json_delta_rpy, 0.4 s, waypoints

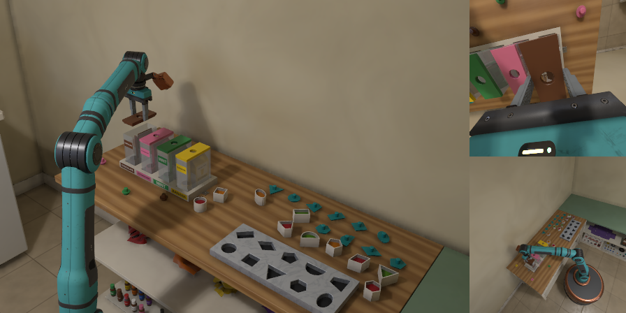R 520 551 231, -1 0 -100, -38 93 0, 57. Base. Camera -104 -1220 1103, 45 74 -50, 86 -51 2

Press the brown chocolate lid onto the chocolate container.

{"arm": {"position": {"x": 1.1, "y": 11.7, "z": -39.6}, "rotation": {"roll": 0.2, "pitch": 0.0, "yaw": -1.5}, "grip": 0.43}, "base": {"forward": -0.2, "left": 0.5, "turn_left": 0.0}}
